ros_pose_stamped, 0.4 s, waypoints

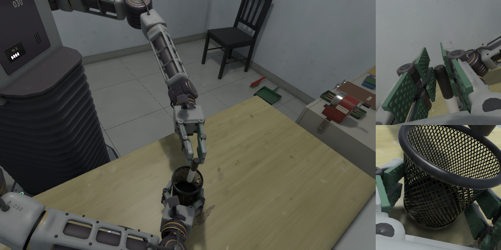R 697 -240 45, 5 92 -39, 100 -6 0, 90. L 704 -245 265, 31 -95 -4, -95 -31 -1, 19. Camera 693 -564 681, -4 70 -71, 98 16 10
right_pose: {position: {x: 0.6965, y: -0.2397, z: 0.0451}, orientation: {x: -0.604, y: -0.573, z: -0.404, w: 0.380}}
right_gripper: {position: 0.0899}
left_pose: {position: {x: 0.7040, y: -0.2449, z: 0.2651}, orientation: {x: 0.579, y: -0.427, z: 0.563, w: 0.406}}
left_gripper: {position: 0.0191}

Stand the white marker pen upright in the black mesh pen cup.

right_pose: {position: {x: 0.6966, y: -0.2400, z: 0.0449}, orientation: {x: -0.604, y: -0.573, z: -0.404, w: 0.380}}
right_gripper: {position: 0.0869}
left_pose: {position: {x: 0.7057, y: -0.2455, z: 0.2140}, orientation: {x: 0.580, y: -0.427, z: 0.563, w: 0.406}}
left_gripper: {position: 0.0088}
